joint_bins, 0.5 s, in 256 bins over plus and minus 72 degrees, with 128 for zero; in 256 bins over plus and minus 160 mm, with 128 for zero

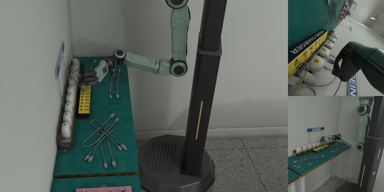R joints -7 -12 115 68 -53 -146, 541 226 140, 92 31 -23, -31 95 4, 0, tips 22 47 129, 25 64 131, 9 54 77, -13 52 68. Torso joints 656. Base. Camera -9 1732 1114, 11 -82 -56, -99 -16 4

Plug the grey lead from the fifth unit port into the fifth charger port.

127 128 113 139 135 104 0 128 128 128 128 128 128 128 128 128 128 128 128 128 128 128 128
